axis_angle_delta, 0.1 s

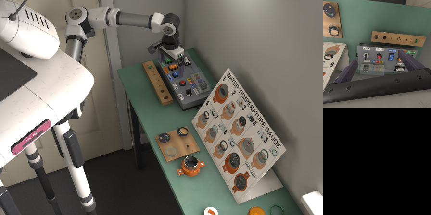R 699 -108 189, 0 0 -100, 18 98 0, 110. Base. Camera -347 -982 1514, 49 44 -76, 64 -77 -3

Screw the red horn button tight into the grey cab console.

done
